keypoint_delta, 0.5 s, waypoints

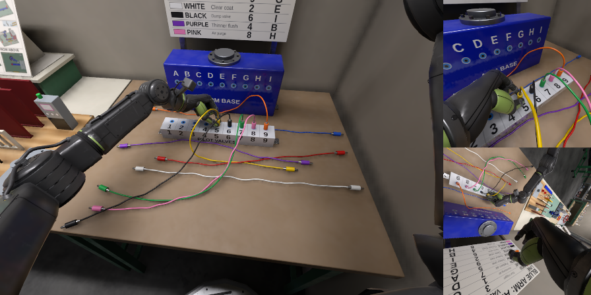R 74 29 548, -10 59 80, -68 54 -49, 15, tips 15 26 124, 15 68 125, 6 44 74, -10 40 66, -21 39 60. L -17 446 507, 55 81 -20, -37 3 -93, 0, tips 17 -37 124, 16 -59 126, 7 -45 63, -10 -43 56, -22 -42 51. Base. Head -8 49. Camera 505, 0 75 66, 100 0 0

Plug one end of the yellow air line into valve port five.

R500501502498502498504497502t500500500i500499500m500500499r500500500l500500500 L499519495496500492500500501t501475489i505529486m500500500r500500500l501500500 B500500500
